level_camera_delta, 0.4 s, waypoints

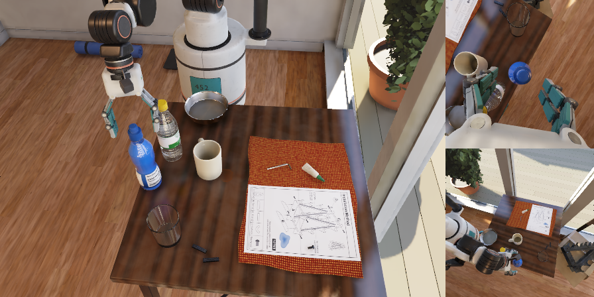R -258 643 657, 4 96 -29, -99 0 -14, 96. Camera 853, -4 75 66, 100 5 0

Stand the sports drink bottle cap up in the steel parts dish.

R503559482500500500500
